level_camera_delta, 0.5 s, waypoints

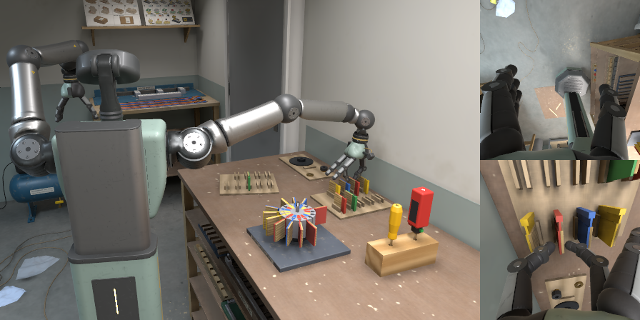R 438 607 1421, -13 99 -4, -92 -13 -37, 15, tips 0 -17 145, 23 103 129, 0 16 147, -23 103 129. L -696 399 1612, 0 100 0, 99 0 13, 126, tips 0 76 145, 23 -74 147, 0 -74 147, -23 -74 147. Base. Camera 678, 0 35 94, 100 1 0

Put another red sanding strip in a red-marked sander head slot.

R500502501500500499490t500507500i500501499m500490498r500501499 L500500500 B500500500
